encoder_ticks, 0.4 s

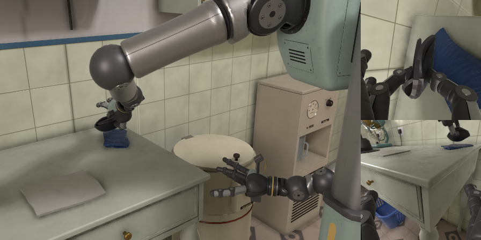R joints -10 9 -77 76 24 25 92, 225 237 840, 56 83 -1, 83 -56 0, 126, tips 0 -76 144, 23 102 130, 0 74 147, -23 103 129. L joints 18 70 -46 98 -6 -30 98, 624 471 932, 79 10 -61, -55 -33 -77, 8, tips 0 12 143, 23 -78 145, 0 -13 148, -23 -78 145. Torso joints 846. Camera -634 701 1393, 87 -34 -34, -37 -93 0
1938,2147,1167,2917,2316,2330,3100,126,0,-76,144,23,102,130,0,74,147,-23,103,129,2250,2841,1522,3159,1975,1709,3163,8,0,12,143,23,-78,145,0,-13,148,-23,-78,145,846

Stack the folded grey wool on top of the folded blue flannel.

1938,2146,1167,2917,2316,2330,3100,126,0,-76,144,23,104,127,0,74,147,-23,102,129,2223,2824,1507,3149,2029,1710,3134,0,0,2,140,23,-79,145,0,8,137,-23,-78,145,846
